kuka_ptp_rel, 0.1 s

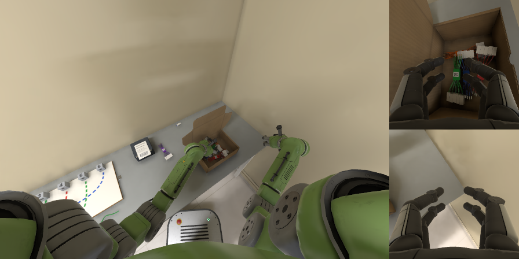R joints 43 -11 34 87 42 -85 70, 508 -500 151, 63 -20 -75, -5 -97 22, 37, tips 18 -27 146, 18 27 147, -18 27 147, -18 -27 146. L joints -36 -6 21 84 23 -65 75, 514 -138 94, 52 -48 -71, -83 -47 -30, 38, tips 18 27 147, 18 -27 147, -18 -27 146, -18 27 147. Torso joints 788. Base. Head -3 53. Camera 106 -6 826, 60 -3 -80, -6 -100 0

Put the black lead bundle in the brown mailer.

R: GRIP(37.3)
L: PTP_REL {A1 -0.46, A2 -0.56, A3 1.50, A4 1.30, A5 0.42, A6 -2.69, A7 1.63}
L: GRIP(38.5)
